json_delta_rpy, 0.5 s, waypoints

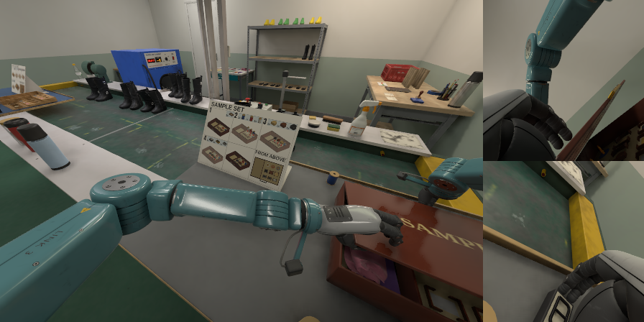R 506 -618 21, -12 -4 -99, 53 -84 -3, 60, tips 15 9 125, 21 84 125, 4 84 125. L 320 -268 166, -6 -73 -68, 6 68 -73, 37, tips 15 -20 125, 21 -73 125, 4 -73 125. Base. Head 0 37. Camera 161 0 490, 80 0 -60, 0 -100 0

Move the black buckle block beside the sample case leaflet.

{"right": {"position": {"x": -0.3, "y": -0.3, "z": 0.2}, "rotation": {"roll": 0.5, "pitch": 0.4, "yaw": -0.1}, "grip": 0.51, "thumb": {"thumb_x": 0.2, "thumb_y": 6.6, "thumb_z": 0.0}, "index": {"index_x": -0.1, "index_y": -5.6, "index_z": 0.0}, "middle": {"middle_x": 0.0, "middle_y": -4.1, "middle_z": 0.0}}, "left": {"position": {"x": 0.2, "y": -0.2, "z": 0.5}, "rotation": {"roll": 0.1, "pitch": 0.0, "yaw": 0.0}, "grip": 0.37, "thumb": {"thumb_x": 0.1, "thumb_y": -2.3, "thumb_z": 0.0}, "index": {"index_x": 0.6, "index_y": -1.0, "index_z": 1.0}, "middle": {"middle_x": -0.5, "middle_y": -0.5, "middle_z": 0.3}}, "base": {"forward": -0.1, "left": -0.2, "turn_left": 0.0}, "head": {"pan": 0.9, "tilt": -0.3}}
